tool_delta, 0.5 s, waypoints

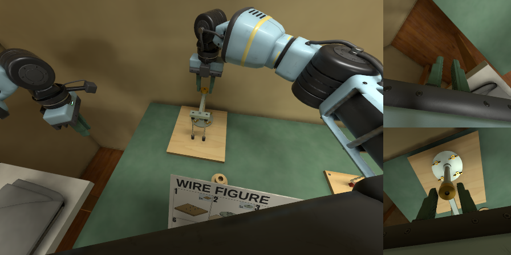R 52 347 465, 0 100 -1, 96 0 -28, 37. L -348 371 281, 0 100 -1, 34 -1 -94, 17. Base. Head -10 52. Camera 532, 0 79 62, 100 0 0

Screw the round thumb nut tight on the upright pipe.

R500499500500500406466 L500500500500500500500 B500500500
